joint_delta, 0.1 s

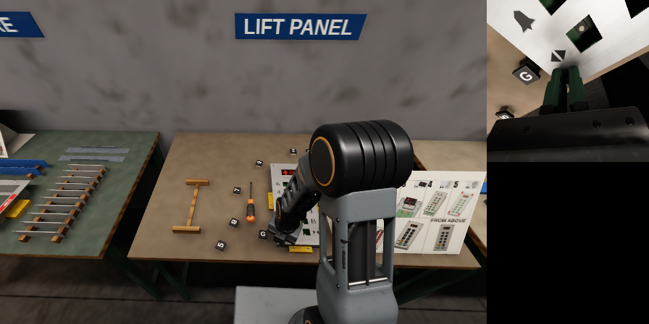R joints -10 27 139 3 14 35, 348 54 52, 1 1 -100, -47 -89 -1, 8. Torso joints 579. Base. Camera 21 170 758, 70 3 -72, 4 -100 0

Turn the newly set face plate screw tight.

R497499504486494809492 B500500500
